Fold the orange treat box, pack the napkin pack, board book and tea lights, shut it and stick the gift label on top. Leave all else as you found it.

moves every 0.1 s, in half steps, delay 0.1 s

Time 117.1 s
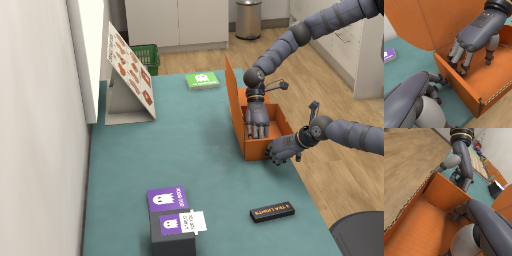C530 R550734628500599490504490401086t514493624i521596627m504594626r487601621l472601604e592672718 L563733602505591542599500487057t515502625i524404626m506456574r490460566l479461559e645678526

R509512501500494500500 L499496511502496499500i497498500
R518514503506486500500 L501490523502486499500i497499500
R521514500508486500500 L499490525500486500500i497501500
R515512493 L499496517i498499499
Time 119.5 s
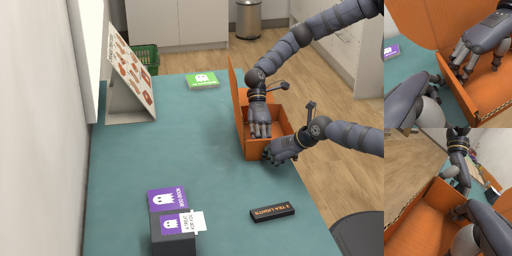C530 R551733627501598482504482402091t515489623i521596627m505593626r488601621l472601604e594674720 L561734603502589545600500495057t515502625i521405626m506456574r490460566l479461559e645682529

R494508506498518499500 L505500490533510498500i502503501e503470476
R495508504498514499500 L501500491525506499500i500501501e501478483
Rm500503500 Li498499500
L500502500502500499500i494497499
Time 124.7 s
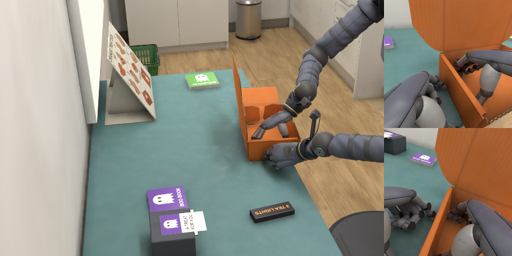C530 R556733614494593463400493499075t512502624i518592625m504592625r488593621l472593608e607693710 L563734604504576565600501493058t515502625i513403625m506456574r490460566l479461559e647677525

R501506483t504499500 L500506515
R503506482t505499500i504501500 L501504516i505502501
R505506482i504501500 L503504518i506502501
R505506482t506500500 L504504520i507502501
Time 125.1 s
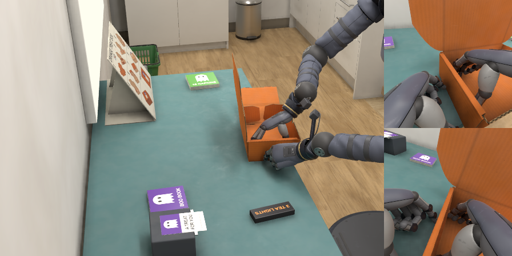C530 R556734613494593463400493500076t512501624i518592625m504592625r488593621l472593608e606692709 L563734604504576565600501494058t515502625i512403625m506456574r490460566l479461559e647678525

R505506482t507499500i505501500 L502504520i507503502
L502504520i508503502
R502506487t507499500i506500500 Li508504502
Li508503501
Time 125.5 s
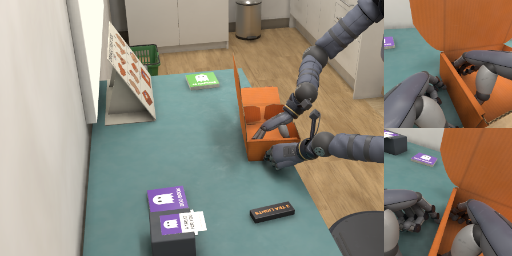C530 R556734612494593463400493500076t514502624i518593625m504592625r488593621l472593608e606692708 L562734604503576565600501495058t515502625i513403625m506456574r490460566l479461559e648678525

Rt506499501i506500501 Li509504501
Rt506499501i507500501
R503506489498498499500r499501501 L502502520502510499500i509504501
R503508491498502501500i508500500 L499502517502514499500
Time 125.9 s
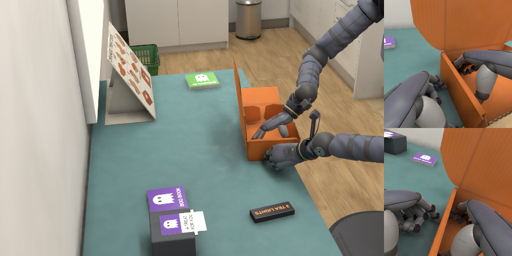C530 R556734612494593464400493500076t515501624i519592625m504592625r488592621l472593608e606692708 L562735604503576565600501495058t515502625i514403625m506456574r490460566l479461559e648678525

R503512491498502501500 L498500515i509505502
R503514489t505500500 L500498515
R503516491 L503498510
R505516494i507501500 L504496505
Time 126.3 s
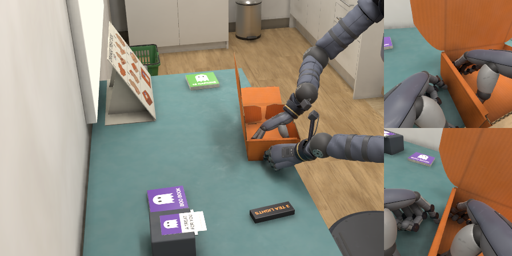C530 R556734612493593464400493503077t516500624i521592625m504592625r489592622l472593608e607693707 L562735603505576565600500491057t515502625i515404625m506456574r490460566l479461559e646677525

R505516496t504501500 L502494501
R503514497r497501500 L501496498502506499500
Rt501501500 L502498499i505501500
Rr496498500 Li503500500
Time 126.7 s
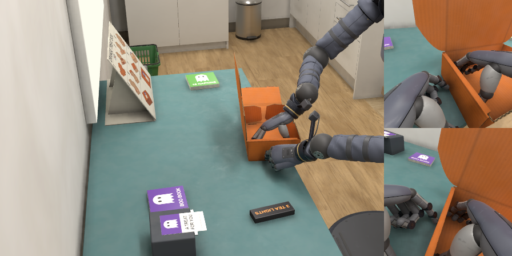C530 R556734613492593464400493502077t519500624i524593625m504592625r489595621l472593608e607693708 L562734601507576565600500490056t515502625i520407626m506456574r490460566l479461559e646676524

Rt499502501i503500501 Li501499500
Rt498502501r497496501 Li501498500
Rt497502500i502500500 Li500498500
Rt496502500i500501500r499496501 L499498504
R502508499t497506500i498498500m500498500r500497501 L505492496i500497499
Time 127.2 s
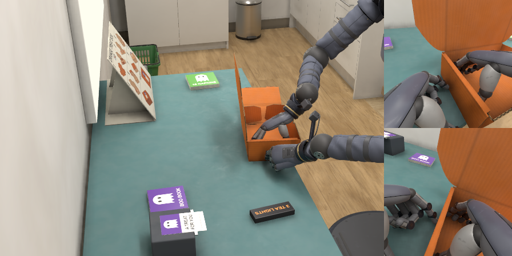C530 R556734612492593463400492502077t519500625i524593626m504592625r487595621l472593608e607693708 L563734601507576565599500489056t515502625i519407626m506456574r490460566l479461559e647675524

R502502506t497512500i498495500m500497500 L514484490499502502500i501497499
R500496513494498494500r501497500 L519470486491504511500i498498499
R499492519491498492500t499506500m500499500 L519458488487506519500i496500500
R500492515494498495500t499492500i500503500m500502500r500498500l500501500 L513470494490506514500
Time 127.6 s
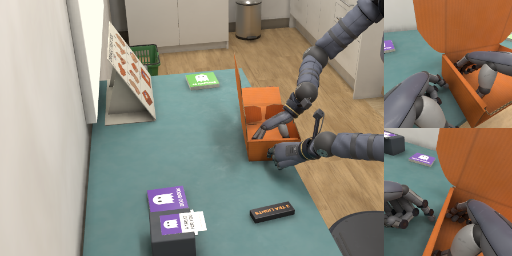C530 R556733613494592462400494502064t516510625i521589626m504590625r487594622l472593608e607693709 L565730599505578563599503488057t515502625i518404625m506456574r490460566l479461559e649673521

Rt499490500i500504500m500503500 L506490498
R498500501
hold
hold
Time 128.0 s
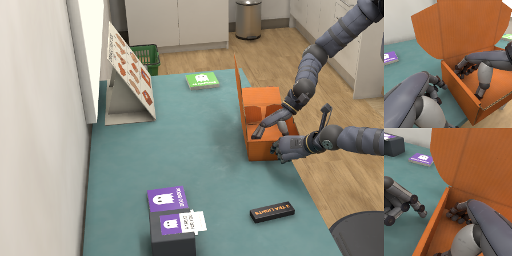C530 R556732615496591460400496501075t515502625i521592626m504592625r487592621l472594608e607693712 L567726598502581559598509485057t515502625i515404626m506456574r490460566l479461559e651670519

hold
R501498502 L501498504
L501498504
hold
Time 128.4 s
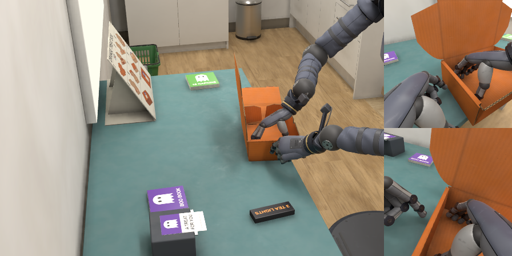C530 R556732615496591460400496501076t514501625i521592626m504592625r487592621l472594608e607693712 L567726599502581559598509485057t515502625i515404626m506456574r490460566l479461559e651671519

hold
R502472533t501495500i500505500m500505500r500505500l500504498 L506484500
R501446566t501487499i500513499m500513500r500514500l500510495e491476567 L510470499
R503436579t500488498i500512498m500513500l499510495 L511466501497500503500
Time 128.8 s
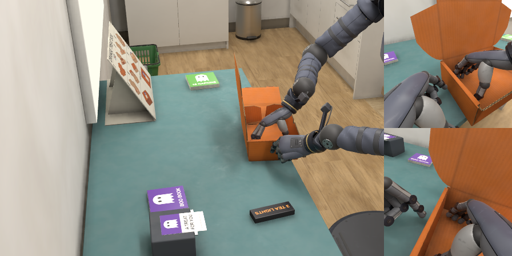C530 R556730618496591460400496501079t515500625i521593626m504594625r487594622l472595607e607692715 L567725599502580559598509485057t515502625i515404626m506456574r490460566l479461559e652670519

R507438577501498502500 L511470503495498506500
R508436573504496505500r500502500l500502499 L511474503493498511500
R509436572504496507500t500499500r500501500 L511478503488498514500
R509436572504496507500e508458573 L512480507488498514500
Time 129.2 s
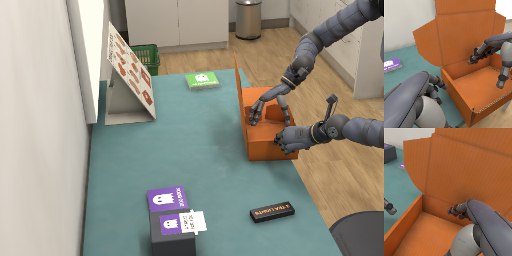C530 R557716635495592460400494500096t515488623i521602626m504606625r487606622l472604602e607686731 L569718599498583556598513485057t515502625i515404626m506456574r490460566l479461559e655668517

R511442576502496506500e512452574 L511482509486496515500
R514454586500496506500 L508492514480494517500
R518470595497494505500 L505502517476492516500
R520478600495494506500 L501506518471492515500e496540526
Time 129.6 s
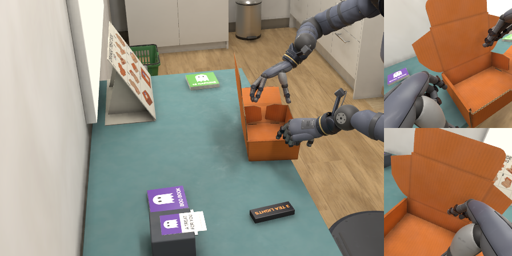C530 R560703652491592462401488497096t515488623i521601626m504606625r487607622l472605602e611676749 L571715600486588546596522486057t515502625i515404626m506456574r490460566l479461559e658672518

R519480603496494507500 L501506518471492515500e492542530
R518486601497494505500 L501508518471490515500e493546533
R518494601497494505500 L501508518471490515500
R514504602497496505500 L501506518472490517500
